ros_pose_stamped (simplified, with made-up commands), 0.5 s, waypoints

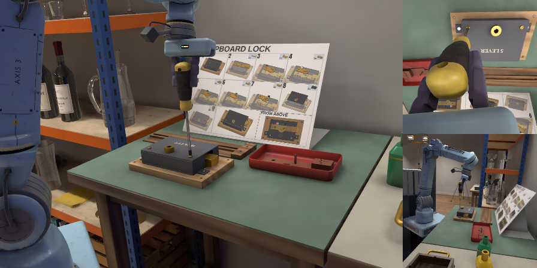R 417 53 233, -20 -17 -96, -64 77 -1, 31. Base. Camera 124 -684 375, 40 86 -32, 90 -44 -7
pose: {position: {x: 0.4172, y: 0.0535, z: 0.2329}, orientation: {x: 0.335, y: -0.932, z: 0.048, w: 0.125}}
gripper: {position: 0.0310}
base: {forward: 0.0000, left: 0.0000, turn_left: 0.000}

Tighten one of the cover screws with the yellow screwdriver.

pose: {position: {x: 0.4239, y: 0.0547, z: 0.2289}, orientation: {x: 0.151, y: -0.979, z: 0.019, w: 0.132}}
gripper: {position: 0.0005}
base: {forward: 0.0000, left: -0.0001, turn_left: 0.000}
